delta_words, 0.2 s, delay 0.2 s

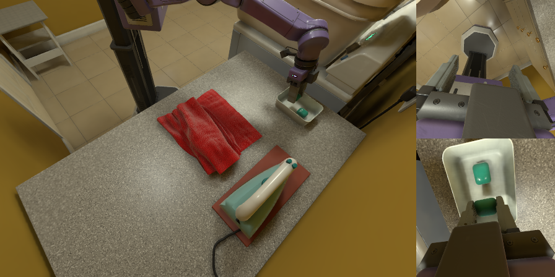R 352 529 488, 16 97 -19, -75 -1 -66, 38. L 54 277 959, 0 100 0, -5 0 -100, 94. Camera 586, 5 87 49, 100 -5 0

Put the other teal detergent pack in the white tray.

R right 4 down 36 near 5 tipaway 0 close 3 L left 1 away 1
